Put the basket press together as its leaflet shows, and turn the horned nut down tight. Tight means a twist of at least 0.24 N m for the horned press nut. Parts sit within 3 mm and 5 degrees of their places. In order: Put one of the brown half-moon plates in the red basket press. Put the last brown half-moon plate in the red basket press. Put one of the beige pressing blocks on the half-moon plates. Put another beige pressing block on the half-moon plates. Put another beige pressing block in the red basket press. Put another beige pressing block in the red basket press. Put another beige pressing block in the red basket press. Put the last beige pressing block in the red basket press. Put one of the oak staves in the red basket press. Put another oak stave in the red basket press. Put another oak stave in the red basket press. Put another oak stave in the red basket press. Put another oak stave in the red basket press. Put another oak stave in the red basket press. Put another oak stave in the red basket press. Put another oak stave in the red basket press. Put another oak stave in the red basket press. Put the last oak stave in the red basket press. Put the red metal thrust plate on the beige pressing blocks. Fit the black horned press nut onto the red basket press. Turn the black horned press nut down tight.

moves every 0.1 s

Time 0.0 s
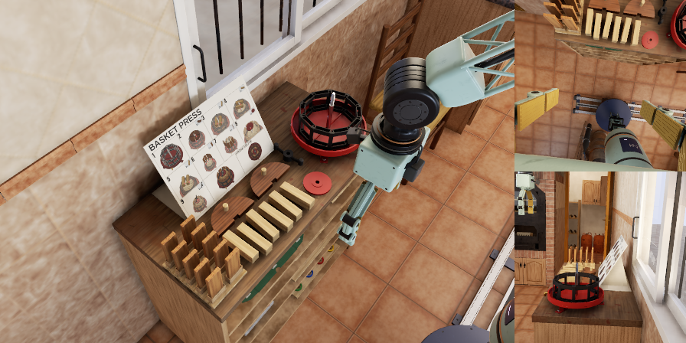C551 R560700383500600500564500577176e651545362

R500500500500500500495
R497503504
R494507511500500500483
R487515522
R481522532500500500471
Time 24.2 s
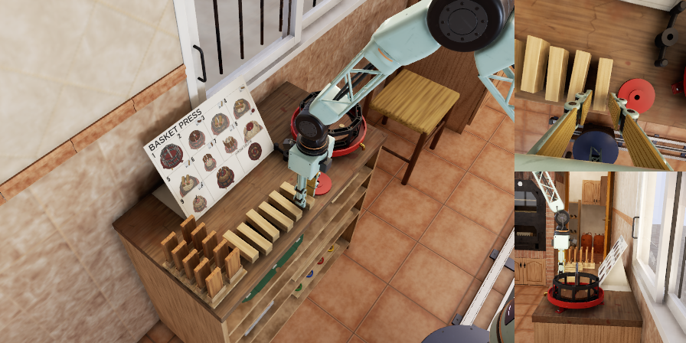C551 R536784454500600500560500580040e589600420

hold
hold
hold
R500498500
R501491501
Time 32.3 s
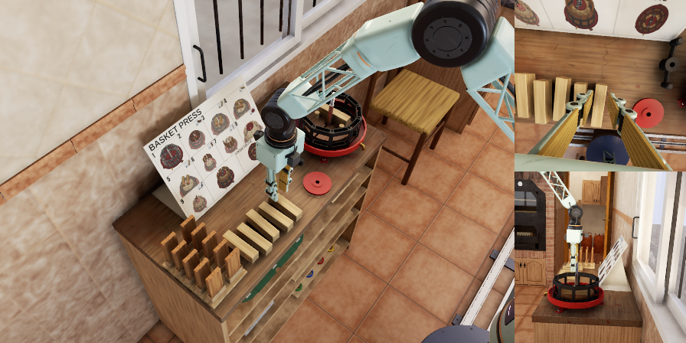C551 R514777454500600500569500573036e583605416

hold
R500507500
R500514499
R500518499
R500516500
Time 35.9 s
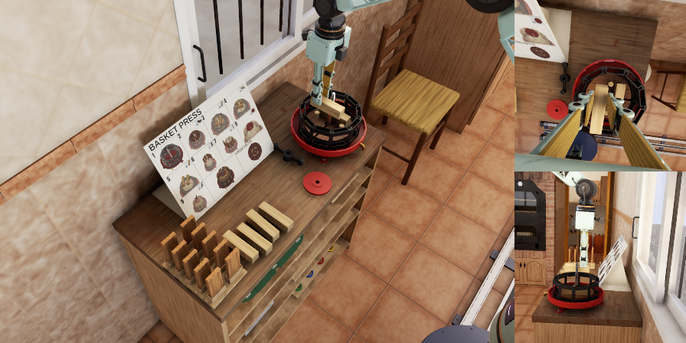C551 R551747531500600499565501576029e615603452

R500517502
R499512499
R500504499
hold
hold
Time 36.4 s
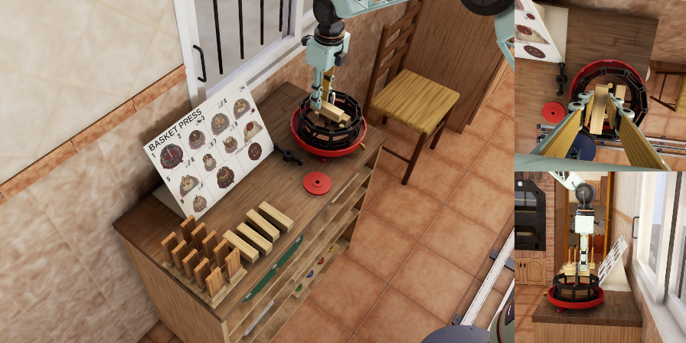C551 R551751531500600500565500576029e614604453

R500508500500499499500
R500516499
R499526500
R500529500
R500529500
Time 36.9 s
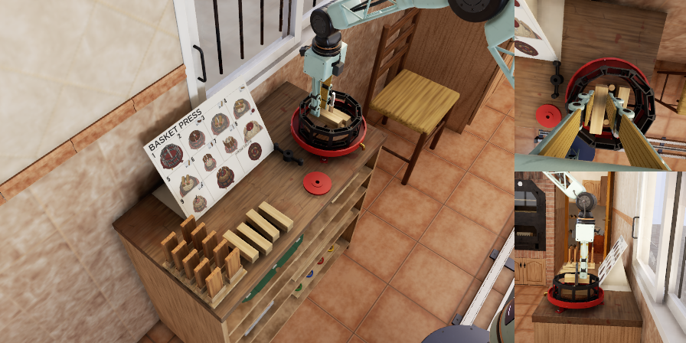C551 R551762531501600500564500577029e612609455

R500525500
R500517499
R500512500
R500506500
hold
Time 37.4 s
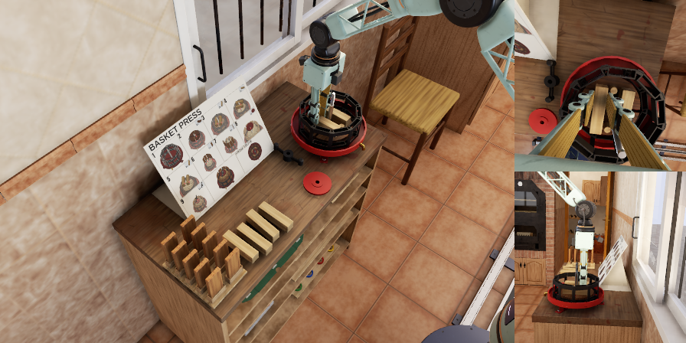C551 R551769531501600500564500577029e610614458

hold
R500500500500500500510
R500500500500500500507
hold
hold
R500495500
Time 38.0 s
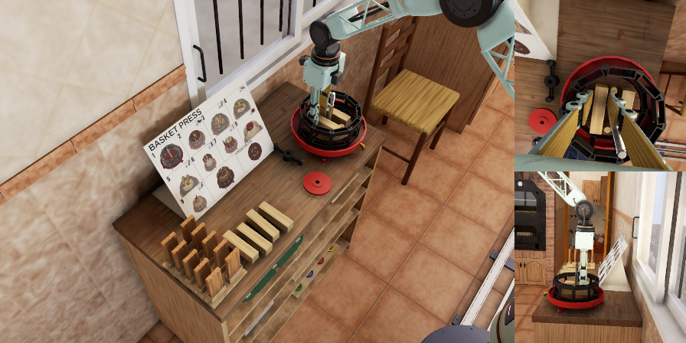C551 R551769531501600500564500577036e610614458

R500486500
R500471500
R500456500
R499447498
R499445494
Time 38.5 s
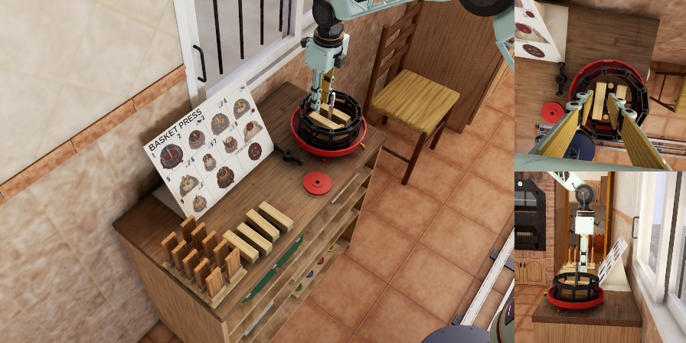C551 R551749530500600501564499577036e614605453

R495454485
R491467473
R487484461
R484499452
R482511448
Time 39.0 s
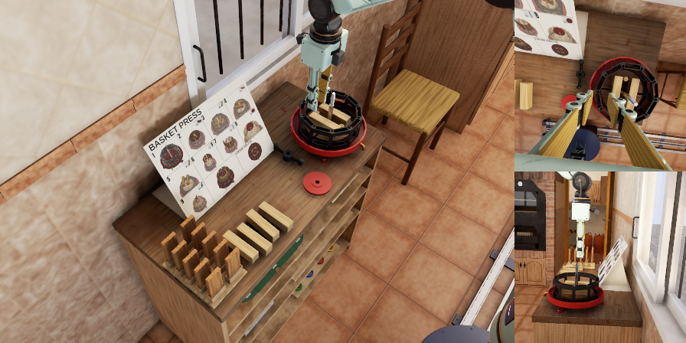C551 R544739512500600501564499577036e614593440

R482518447499500500500
R483521449
R484522450
R483521450
R483521449
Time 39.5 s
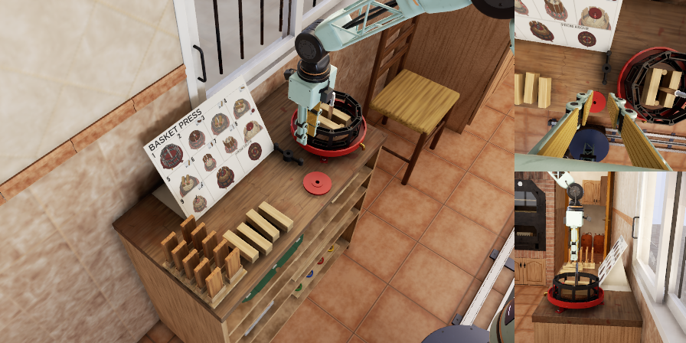C551 R535750486500600501564499577036e606590428

R483522450
R483523449
R483522450
R483521450
R483522450
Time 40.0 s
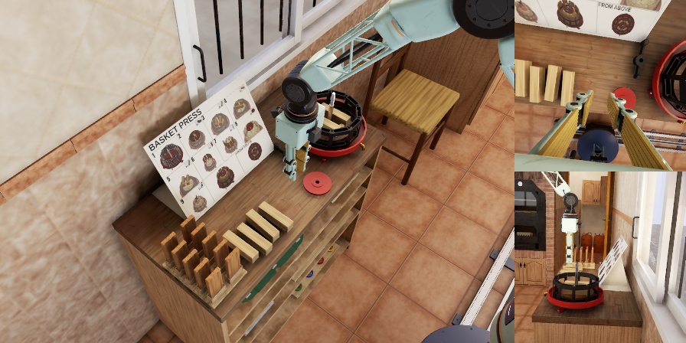C551 R526761459501600501564499576036e596591416

R484524449
R484525450
R484526453
R487524461
R491521474
